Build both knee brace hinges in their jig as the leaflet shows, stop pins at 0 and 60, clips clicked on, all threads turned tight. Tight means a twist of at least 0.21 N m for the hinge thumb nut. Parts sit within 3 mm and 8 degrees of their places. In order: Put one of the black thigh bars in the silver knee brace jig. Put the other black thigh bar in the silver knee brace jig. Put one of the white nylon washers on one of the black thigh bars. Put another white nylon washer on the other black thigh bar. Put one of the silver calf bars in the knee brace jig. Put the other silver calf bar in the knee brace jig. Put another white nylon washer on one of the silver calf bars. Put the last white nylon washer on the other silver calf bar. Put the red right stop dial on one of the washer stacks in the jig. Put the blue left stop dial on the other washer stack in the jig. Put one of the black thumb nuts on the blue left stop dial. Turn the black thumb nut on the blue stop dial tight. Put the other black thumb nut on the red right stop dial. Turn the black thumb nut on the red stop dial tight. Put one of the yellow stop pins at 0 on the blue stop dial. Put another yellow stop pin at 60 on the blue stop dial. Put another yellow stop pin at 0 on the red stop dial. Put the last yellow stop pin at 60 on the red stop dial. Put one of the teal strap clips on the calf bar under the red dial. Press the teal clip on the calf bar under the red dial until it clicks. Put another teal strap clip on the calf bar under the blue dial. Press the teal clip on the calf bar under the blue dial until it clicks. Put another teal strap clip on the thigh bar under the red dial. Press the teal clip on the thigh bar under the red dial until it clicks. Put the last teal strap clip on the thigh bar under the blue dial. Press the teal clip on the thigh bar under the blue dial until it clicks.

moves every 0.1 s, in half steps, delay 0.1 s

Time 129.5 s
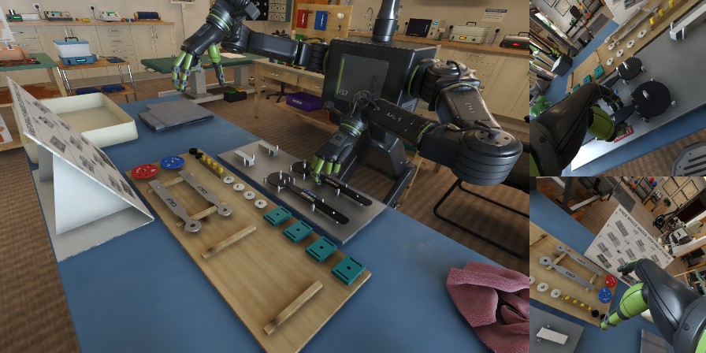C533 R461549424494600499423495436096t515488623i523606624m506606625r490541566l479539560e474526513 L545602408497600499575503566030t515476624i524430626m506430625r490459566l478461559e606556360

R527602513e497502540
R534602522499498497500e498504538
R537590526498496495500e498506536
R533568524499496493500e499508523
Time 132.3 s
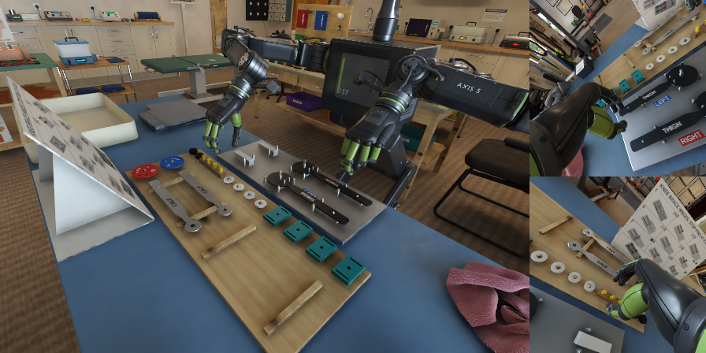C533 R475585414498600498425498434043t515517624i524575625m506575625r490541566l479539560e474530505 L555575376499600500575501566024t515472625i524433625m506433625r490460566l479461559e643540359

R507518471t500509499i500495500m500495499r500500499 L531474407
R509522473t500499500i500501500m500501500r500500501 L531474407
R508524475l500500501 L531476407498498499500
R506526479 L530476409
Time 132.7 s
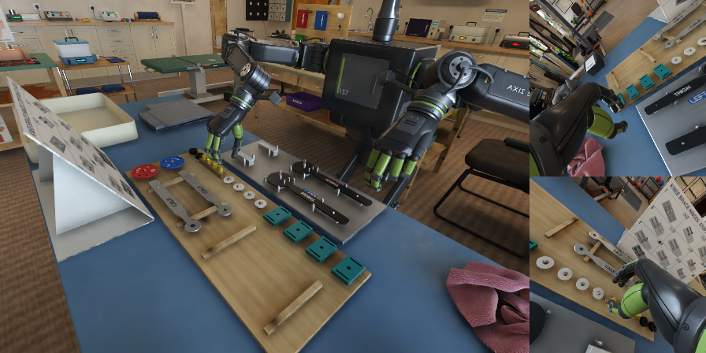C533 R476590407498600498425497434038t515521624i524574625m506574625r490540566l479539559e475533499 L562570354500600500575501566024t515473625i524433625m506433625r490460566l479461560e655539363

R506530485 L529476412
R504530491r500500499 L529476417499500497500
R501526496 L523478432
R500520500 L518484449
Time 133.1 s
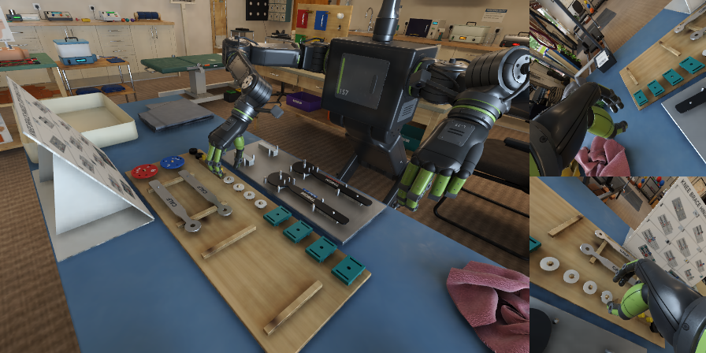C533 R477597405498600498425497434040t515519624i524574625m506574625r490540566l479539560e476536495 L568566336501600500575499566024t515473625i524433625m506433625r490460566l479461560e658539364

R499512502 L511490468
R501506503 L507492483
L502494494
hold
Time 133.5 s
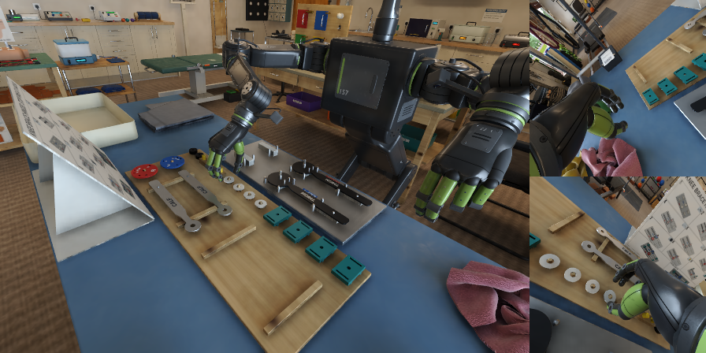C533 R477599405498600498425497434040t515519624i524574625m506574625r490540566l479539560e476538495 L569565331501600500575499566024t515473625i524433625m506433625r490460566l479461560e658539365

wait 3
R499498504 L500498504
L500498506
R499498504
hold
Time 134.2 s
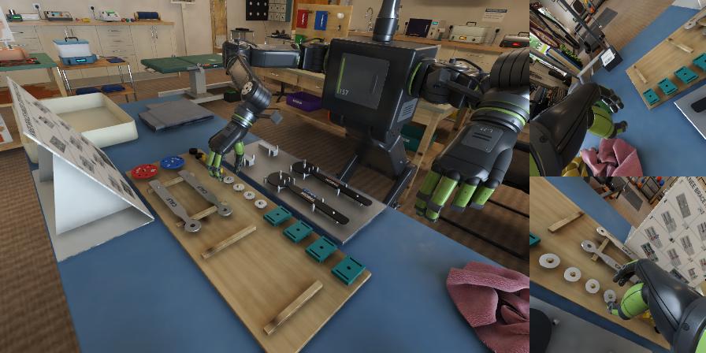C533 R477599405498600498425497434040t515519624i524574625m506574625r490540566l479539560e476538495 L569565331501600499575500566024t515473625i524433625m506433625r490460566l479461560e658539365

hold
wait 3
R502504505
R505510509
R505516509501502503500
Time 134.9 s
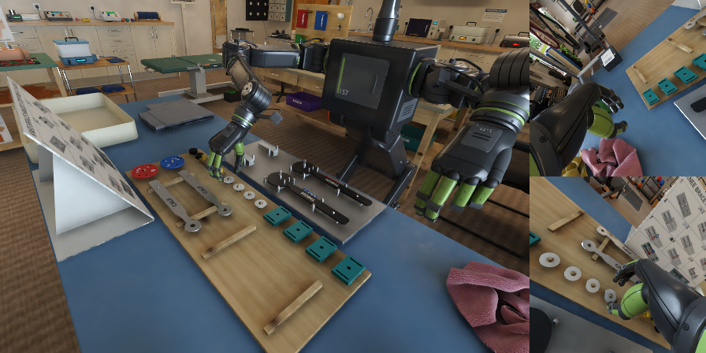C533 R478600405498600498425497434040t515519624i524574625m506574625r490540566l479539560e476538496 L569565331501600499575500566024t515473625i524433625m506433625r490460566l479461560e658539365

R501516507
R502514505 L499498502
R501510503
hold
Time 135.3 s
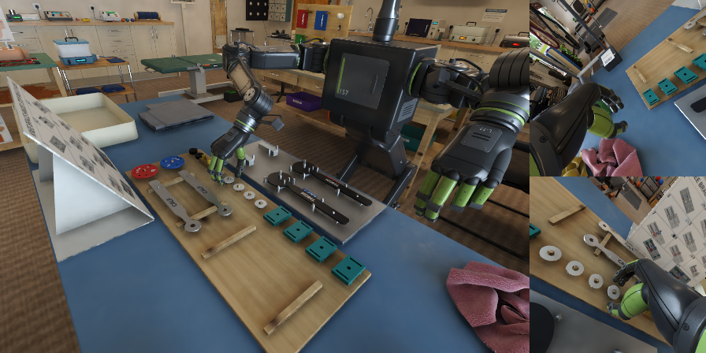C533 R478604406497600499425497434040t515519624i524574625m506574625r490540566l479539560e476540495 L569565331501600499575500566024t515473625i524433625m506433625r490460566l479461560e658539364

hold
Rt500506500i500495500m500495500
Rt500512500i500489500m500489500
Rt500508500i500492500m500492500
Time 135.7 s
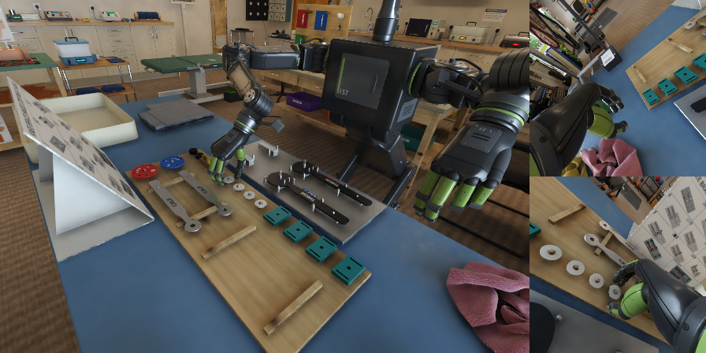C533 R478604406497600499425497434030t515524624i524569625m506569625r490540566l479539560e476540495 L569565331501600499575500566024t515473625i524433625m506433625r490460566l479461560e658539364

Ri500499500m500499500r500500499l500500499
Rt500505498i499500499m500500499r500500497l501500497
Rt500507498i499497499m500497499
Rt500505499r500500497l501500497
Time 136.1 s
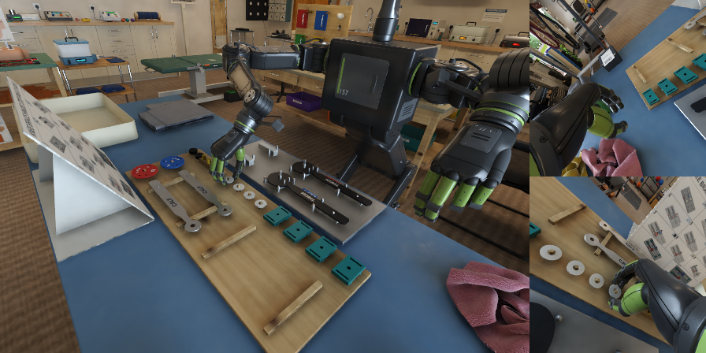C533 R478604406497600499425497434024t515529624i523568625m506567625r490540563l479539558e476540495 L569565331501600499575500566024t515473625i524433625m506433625r490460566l479461560e658539364

Rr500500497l500500497
Rr500500497
Rl500501498
Rr500501498
hold
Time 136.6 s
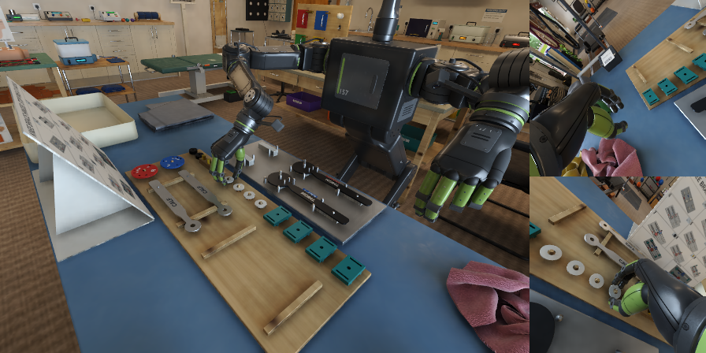C533 R478604406497600499425497434023t515528624i523567625m506566625r491541559l479540554e476540495 L569565331501600499575500566024t515473625i524433625m506433625r490460566l479461560e658539364

R499490502l500501499
R501478503i500498500r499501499
R505460504
R516450504
R544450503
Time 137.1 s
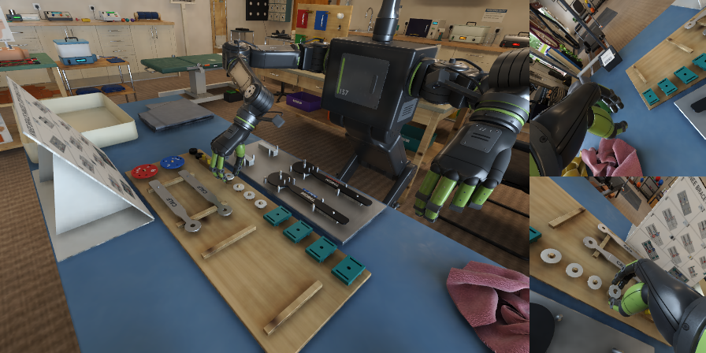C533 R479598406497600499425497434023t515528624i524567625m506566625r490542558l478541553e476536495 L569565331501600499575500566024t515473625i524433625m506433625r490460566l479461560e658539364

R572456503
R587472503
R590486502
R590496502501498498500
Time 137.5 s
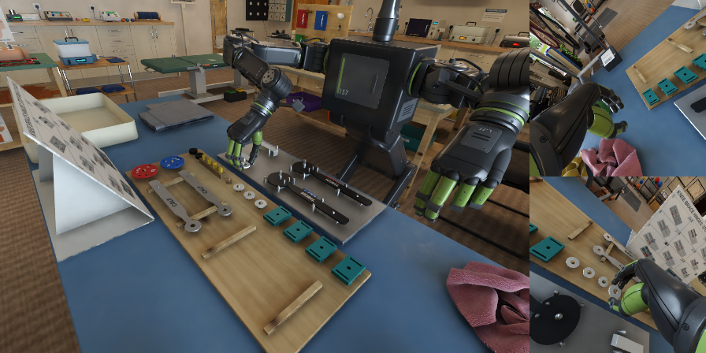C533 R494591406497600498425496434023t515528624i524567625m506566625r490542558l478541553e479533489 L569565331501600499575500566024t515473625i524433625m506433625r490460566l479461560e658539364

R585500502
R572502503
R554504505
R529508503
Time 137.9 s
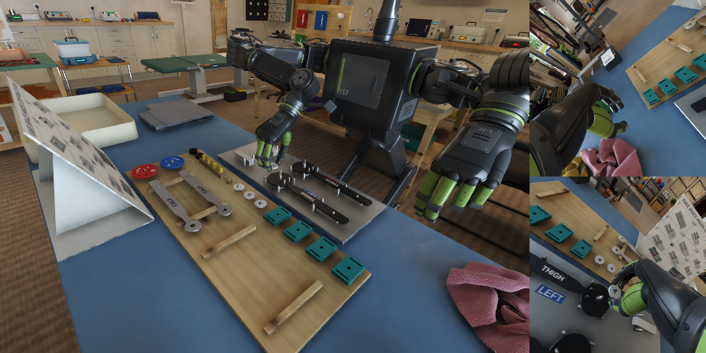C533 R511591406497600498425497434023t515528624i524567625m506566625r490542558l478541553e482533481 L569565331501600499575500566024t515473625i524433625m506433625r490460566l479461560e658539364

R510510502
hold
hold
hold
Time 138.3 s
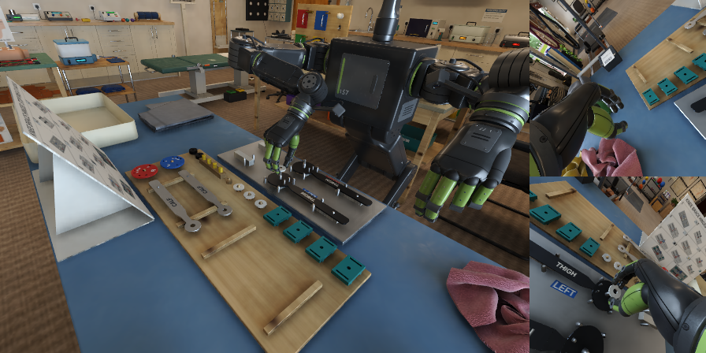C533 R514593406498600499425497434023t515528624i524567625m506566625r490542558l478541553e483534480 L569565331501600499575500566024t515473625i524433625m506433625r490460566l479461560e658539364

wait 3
R501500503
R501504503
R502508501
R502508501
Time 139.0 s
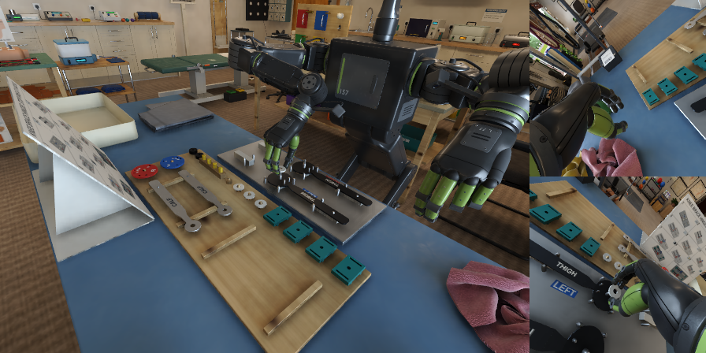C533 R514594405498600499425497434023t515528624i524567625m506566625r490542558l478541553e483534479 L569565331501600499575500566024t515473625i524433625m506433625r490460566l479461560e658539364

R501508503
R500508504
R500508504
R501508503
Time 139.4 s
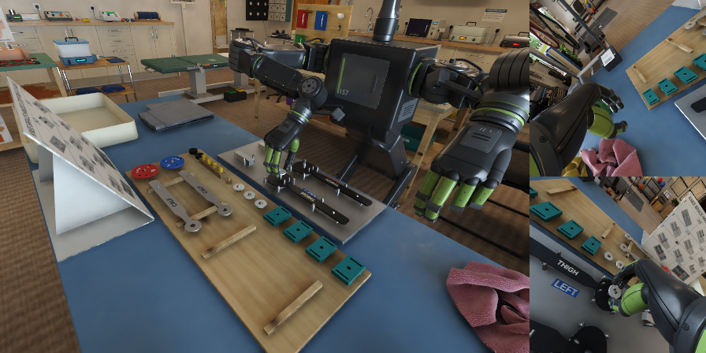C533 R514596406498600499425497434023t515528624i524567625m506566625r490542558l478541553e483535479 L569565331501600499575500566024t515473625i524433625m506433625r490460566l479461560e658539364

R499508502
R499508502
R499508502
R501506503
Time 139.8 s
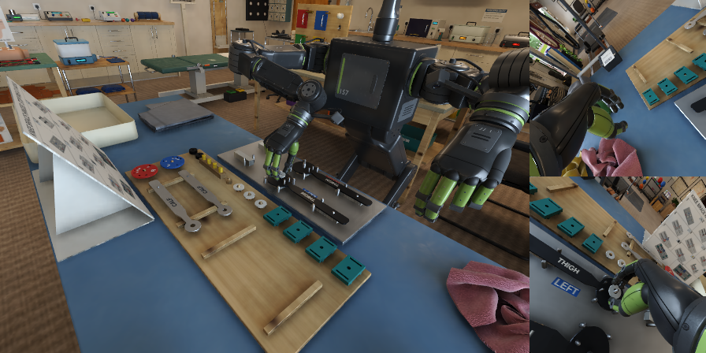C533 R514598405498600499425497434023t515528624i524567625m506566625r490542558l478541553e483537479 L569565331501600499575500566024t515473625i524433625m506433625r490460566l479461560e658539364

R501504503
hold
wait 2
Rt500503500i500498500m500499500
Rt500499500i500499500m500499500
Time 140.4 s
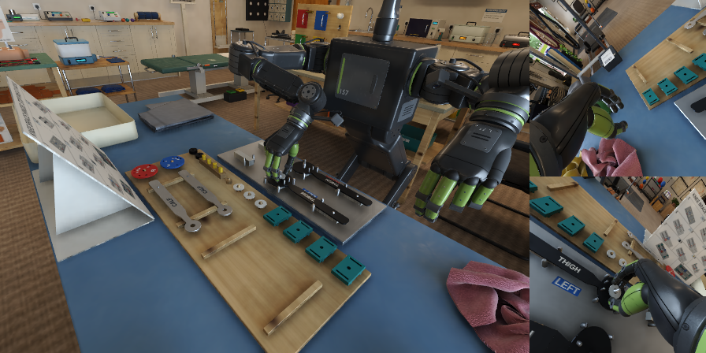C533 R514599405498600499425497434023t515528624i524567625m506566625r490542558l478541553e483537479 L569565331501600499575500566024t515473625i524433625m506433625r490460566l479461560e658539364

Rt500498500i500502500m500502500
Rt500496500i500505500m500504500
Rm500504500
Rt500497500
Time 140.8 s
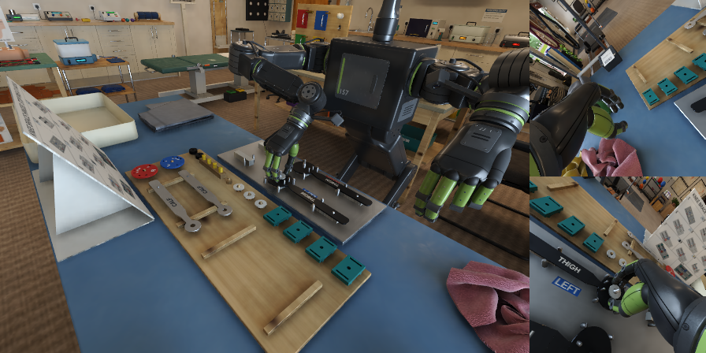C533 R514599405498600499425497434029t515525624i524570625m506569625r490542558l478541553e483537479 L569565331501600499575500566024t515473625i524433625m506433625r490460566l479461560e658539364

hold
Rt500498500
hold
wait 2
R499484502t501495500i500502500m500503500r500500502l500499502
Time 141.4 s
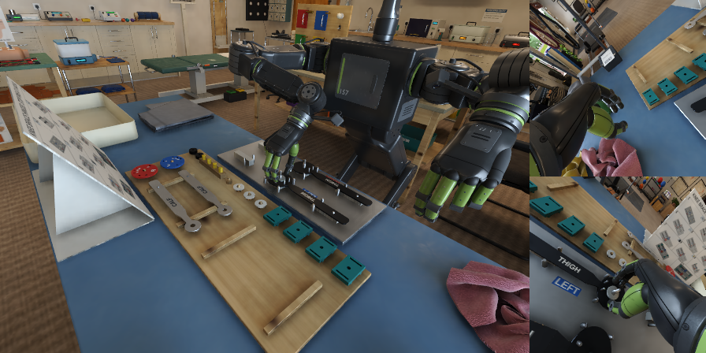C533 R514599405498600499425497434033t515523624i524572626m506571625r490542558l478541553e483537479 L569565331501600499575500566024t515473625i524433625m506433625r490460566l479461560e658539364

R497468503t501494500l501498503
R482458497t500497500i500502500m500503500
R462458491r500500502l501499503
R434470482i500501500l500500502
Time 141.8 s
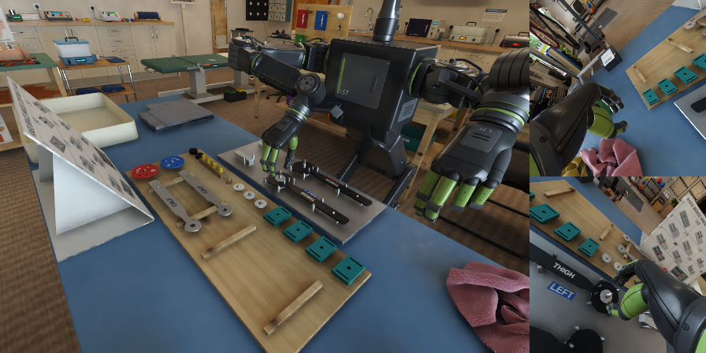C533 R510592404498600499425497434040t515518624i524574626m506574625r490541561l479539556e482533481 L569565331501600499575500566024t515473625i524433625m506433625r490460566l479461560e658539364

R409484474498500499500r500500502l500500502
R401502473r500500502l500500502
R408514476r500500502
R436528483r500500502
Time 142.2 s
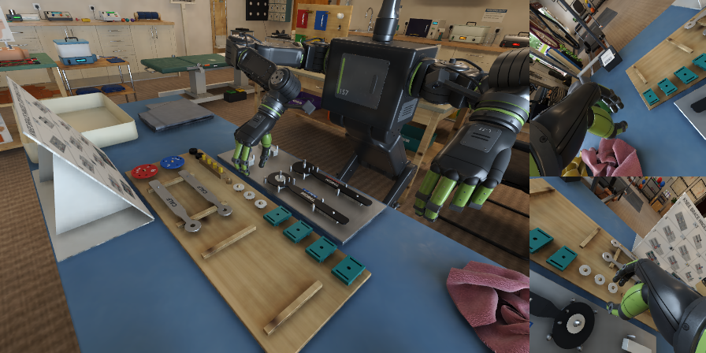C533 R490592399498600499425498434041t515519624i524575626m506574625r490541564l479539559e480534486 L569565331501600499575500566024t515473625i524433625m506433625r490460566l479461560e658539364

R465536490
R486532497r500499501
R497520501r500499501
hold
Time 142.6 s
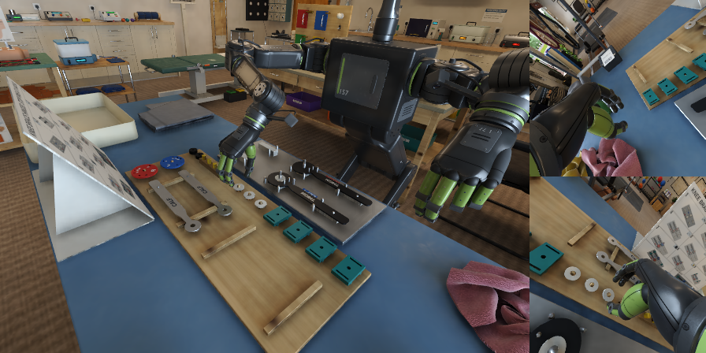C533 R485598397498600498425497434041t515519624i524575626m506574625r490540565l479539559e479537486 L569565331501600499575500566024t515473625i524433625m506433625r490460566l479461560e658539364

hold
hold
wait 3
R500506504499502502500
R500516504
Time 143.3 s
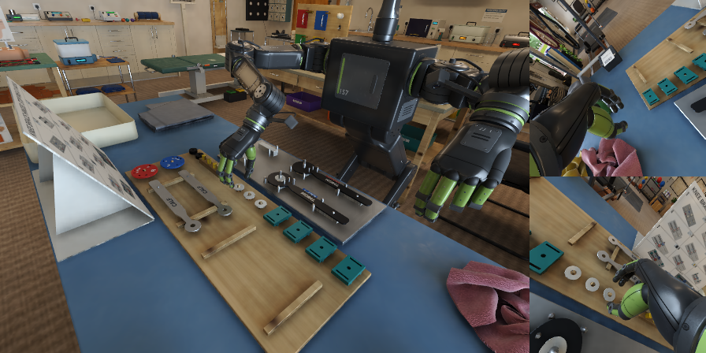C533 R485598397497600498425497434041t515519624i524575626m506574625r490540566l479539559e479538486 L569565331501600499575500566024t515473625i524433625m506433625r490460566l479461560e658539364

R501520503
R499518502
R501516503
R501510503
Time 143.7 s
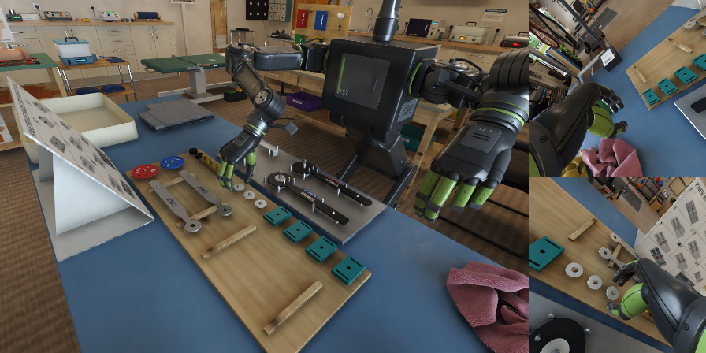C533 R485603397497600498425496434041t515519624i524575626m506574625r490540566l479539559e480540486 L569565331501600499575500566024t515473625i524433625m506433625r490460566l479461560e658539364

R499504502
hold
hold
Rt500506500i500493500m500494500
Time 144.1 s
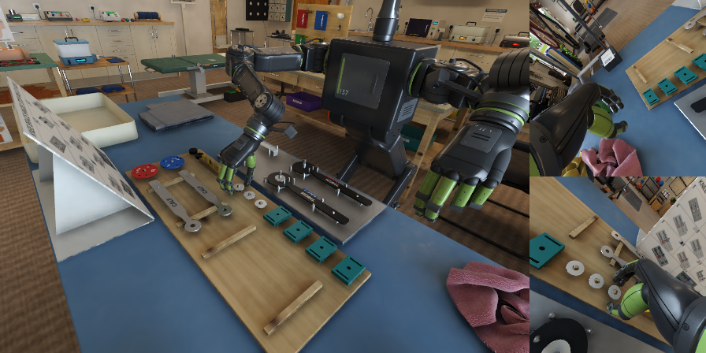C533 R485604397497600498425496434041t515519624i524575626m506574625r490540566l479539559e480541485 L569565331501600499575500566024t515473625i524433625m506433625r490460566l479461560e658539364

Rt500512500i500488500m500488500
Rt500508500i500495500m500492500
Ri499497499m500498499r500500499
R501498503t501505499i499497499m500499499r500500497l501500498
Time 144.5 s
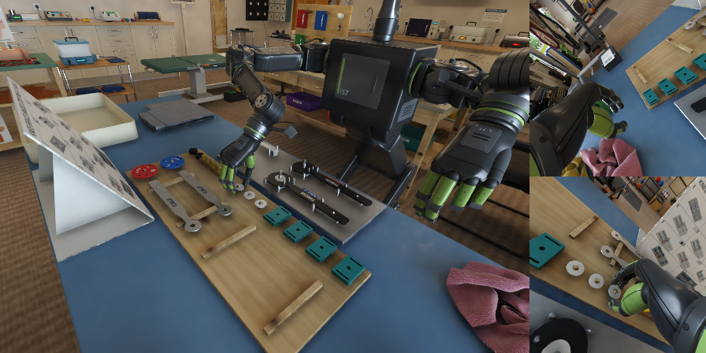C533 R485604397497600498425496434025t515526624i524567626m506566625r490540565l479539559e480541485 L569565331501600499575500566024t515473625i524433625m506433625r490460566l479461560e658539364

Rm500498499
Rr500500497l501500497
Rt500505499m500497499r500500497
Rl500501498
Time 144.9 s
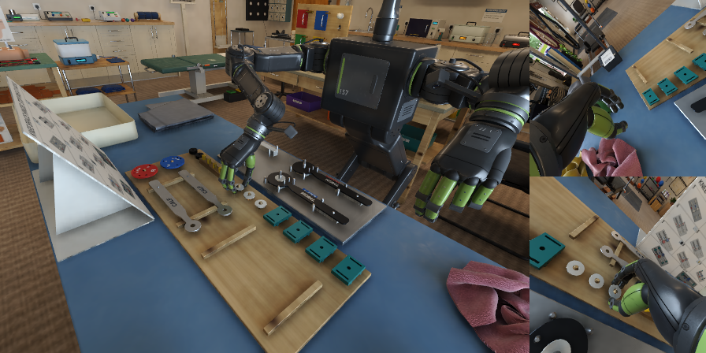C533 R485604397497600498425496434023t515527624i523566625m506566625r490540562l479539556e480541485 L569565331501600499575500566024t515473625i524433625m506433625r490460566l479461560e658539364

Rr500501498l500501498
Rr500501498
R499496502l500501499
R499488502i500496499r500501498l500501499
R501476503l500501499
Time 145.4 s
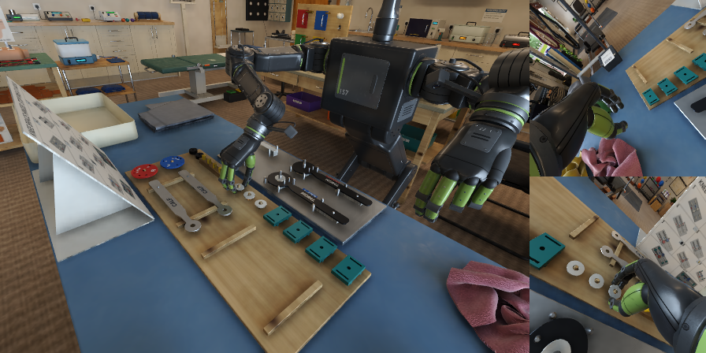C533 R485603397497600498425496434023t515527624i524566625m506566625r490541559l479541554e480540485 L569565331501600499575500566024t515473625i524433625m506433625r490460566l479461560e658539364

R510458508
R522446515
R548448530
R573460544
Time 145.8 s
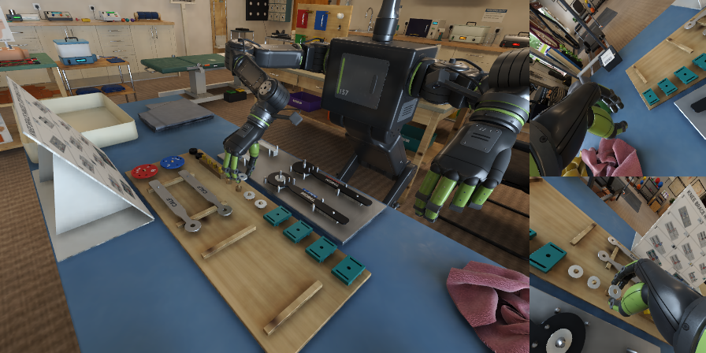C533 R491594400497600498425496434023t515527624i524566625m506566625r490542558l478541553e479535487 L569565331501600499575500566024t515473625i524433625m506433625r490460566l479461560e658539364

R588476550
R593488552
R595496553501500498500
R595498553
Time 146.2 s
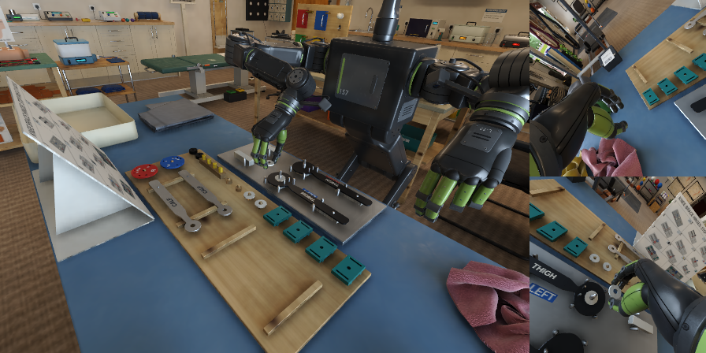C533 R511590411497600497425496434023t515527624i524566625m506566625r490542558l478541553e480532485 L569565331501600499575500566024t515473625i524433625m506433625r490460566l479461560e658539364

R593500552
R588502550
R572504542
R554506532
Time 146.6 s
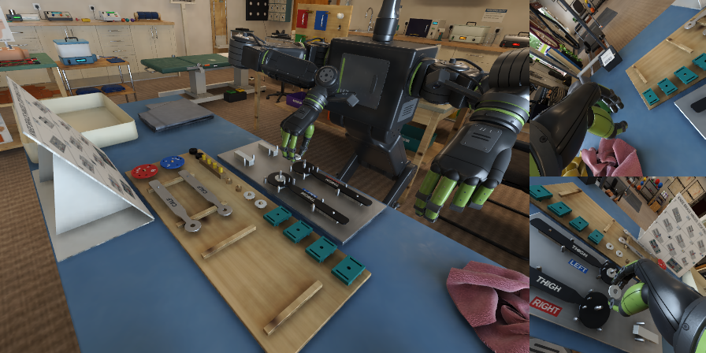C533 R529591420497600497425496434023t515527624i524566625m506566625r490542558l478541553e484532477 L569565331501600499575500566024t515473625i524433625m506433625r490460566l479461560e658539364

R531510519
R512512509
R503506503501498498500t500506499m500498500
hold
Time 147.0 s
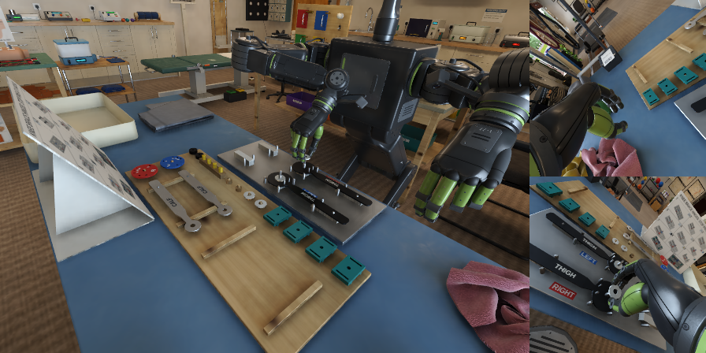C533 R533593422498600498425497434023t515527624i524566625m506566625r490542558l478541553e486534475 L569565331501600499575500566024t515473625i524433625m506433625r490460566l479461560e658539364

hold
hold
hold
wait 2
R499502502
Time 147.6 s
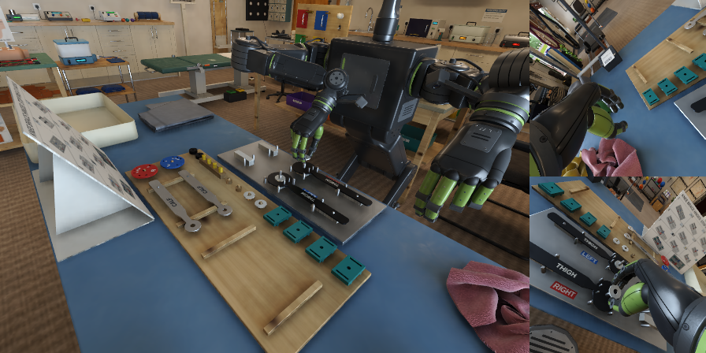C533 R533593422498600498425498434023t515527624i524566625m506566625r490542558l478541553e486534475 L569565331501600499575500566024t515473625i524433625m506433625r490460566l479461560e658539364

R501506503
R501508503
R501508503
R501508503
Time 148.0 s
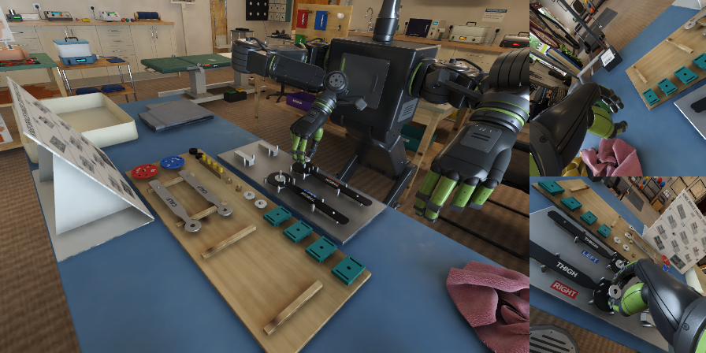C533 R533595422498600498425498434023t515527624i524566625m506566625r490542558l478541553e486535475 L569565331501600499575500566024t515473625i524433625m506433625r490460566l479461560e658539364

R501508503
R499508502
R499506504
R499506504
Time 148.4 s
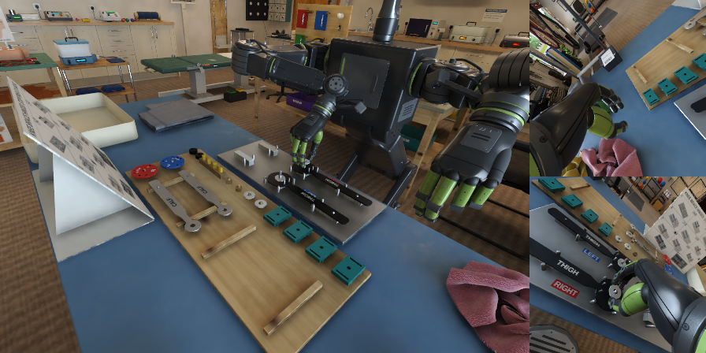C533 R533597422499600498425498434023t515527624i524566625m506566625r490542558l478541553e486536475 L569565331501600499575500566024t515473625i524433625m506433625r490460566l479461560e658539364

R499508502
R499508502
R501508503
R501506503
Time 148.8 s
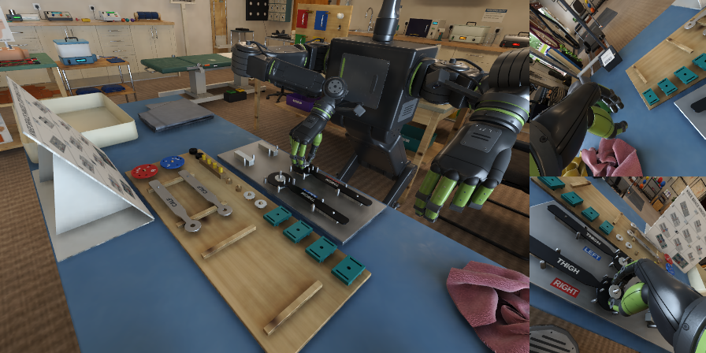C533 R533599422498600498425498434023t514527624i524566625m506566625r490542558l478541553e486537474 L569565331501600499575500566024t515473625i524433625m506433625r490460566l479461560e658539364

Rt502506498
R499498502
hold
hold
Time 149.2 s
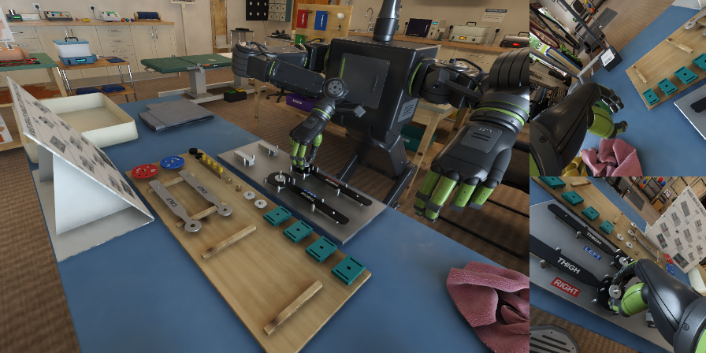C533 R533599422499600498425498434023t515527624i524566625m506566625r490542558l478541553e486537474 L569565331501600499575500566024t515473625i524433625m506433625r490460566l479461560e658539364

R500498504
hold
hold
Rt500503500i500498500m500499500
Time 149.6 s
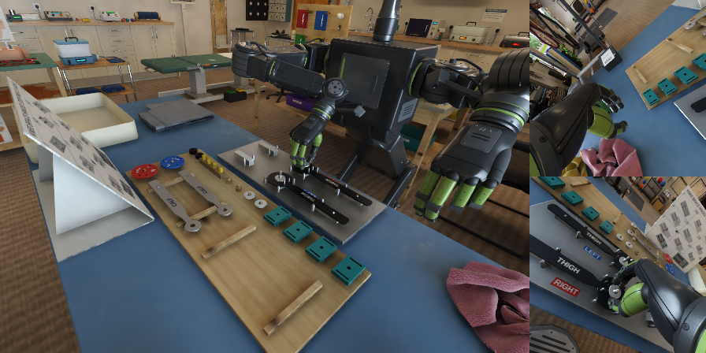C533 R533599422499600498425498434023t516527624i524566625m506566625r490542558l478541553e486537474 L569565331501600499575500566024t515473625i524433625m506433625r490460566l479461560e658539364

Rt499500500i500499500m500499500
Rt500498500i500502500m500502500
Rt500496500i500504500m500505500
Ri500504500
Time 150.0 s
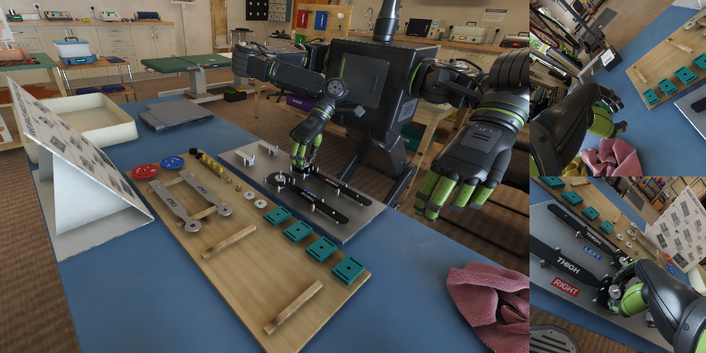C533 R533599422499600498425498434028t515525624i524568626m506568626r490542558l478541553e486537474 L569565331501600499575500566024t515473625i524433625m506433625r490460566l479461560e658539364

Rt500498500i500504500m500504500r500499502l500499501
Rt500499500r500500503l500500502
Rt500499500r500500504l500500503
Rr500500504l500500503
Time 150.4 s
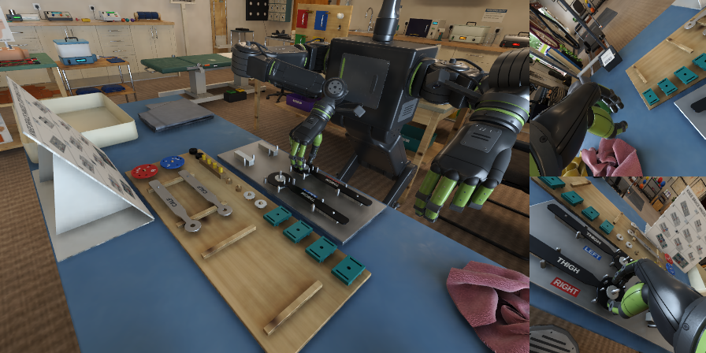C533 R533599422499600498425498434033t515523624i524572626m506572626r490541561l478541555e486537474 L569565331501600499575500566024t515473625i524433625m506433625r490460566l479461560e658539364

Rr500500503
Rl500500502
Rr500500502
Rl500500501
R501492503t500497501i500503500m500503500r500499501
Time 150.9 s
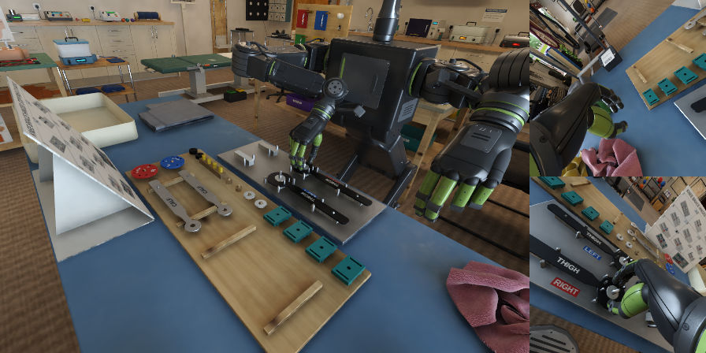C533 R533599422499600498425498434034t515522624i524572626m506572626r490541565l478541558e486537474 L569565331501600499575500566024t515473625i524433625m506433625r490460566l479461560e658539364

R501480503r500499501l501498502
R501466503t500498500
R499456502l501499501
R499458502
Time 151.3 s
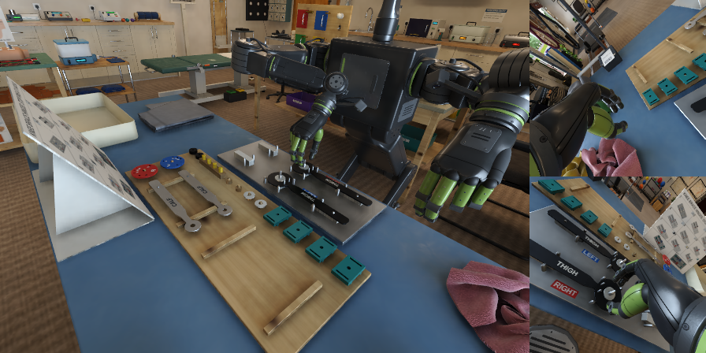C533 R533593422498600498425498434039t515520624i524575626m506575626r490540566l479539560e486533475 L569565331501600499575500566024t515473625i524433625m506433625r490460566l479461560e658539364

R501472503
R501486503
hold
R499496502
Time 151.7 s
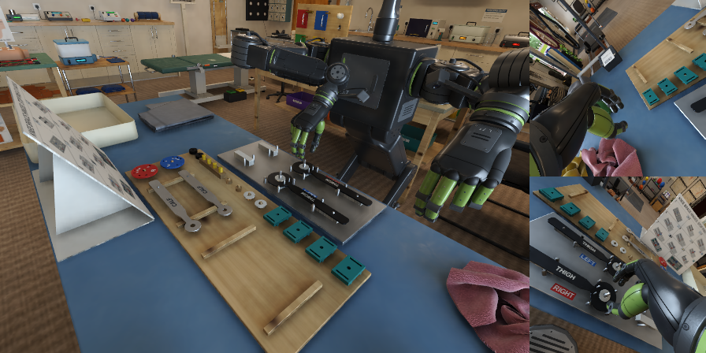C533 R533589422498600498425498434040t515520624i524575626m506575626r490540566l479539560e486531475 L569565331501600499575500566024t515473625i524433625m506433625r490460566l479461560e658539364

hold
hold
B503500500
B508500500
B512500500
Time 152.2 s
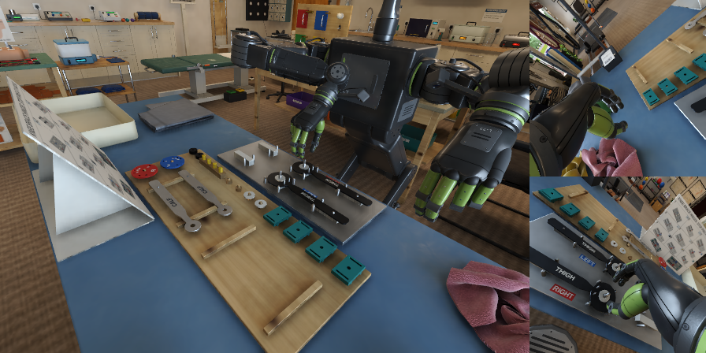C533 R532588422498600498425497434040t515520624i524575626m506575626r490540566l479539560e485531474 L569565331501600499575500566024t515473625i524433625m506433625r490460566l479461560e657539363

B509500500
R497500501
hold
R507496509499500502500
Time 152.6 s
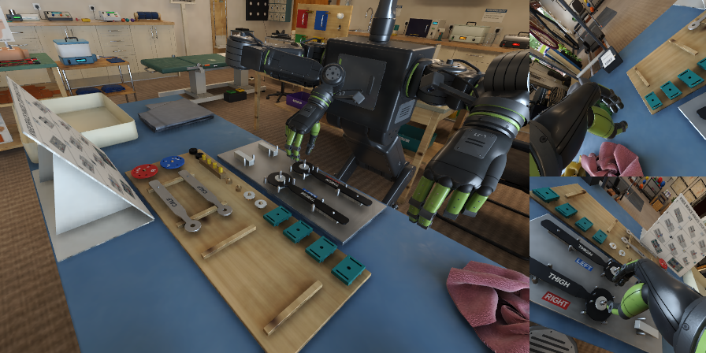C533 R530589420499600498425498434040t515520624i524575626m506575626r490540566l479539560e483531473 L566565328501600499575499566024t515473625i524433625m506433625r490460566l479461560e655539362

hold
hold
hold
hold
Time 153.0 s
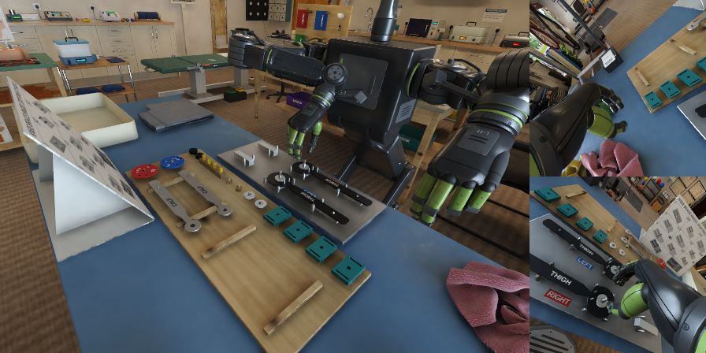C533 R530589420498600498425497434040t515520624i524575626m506575626r490540566l479539560e483531473 L566565329501600499575500566024t515473625i524433625m506433625r490460566l479461560e655539362

hold
hold
R487498495i500499500m500499500
R470498488
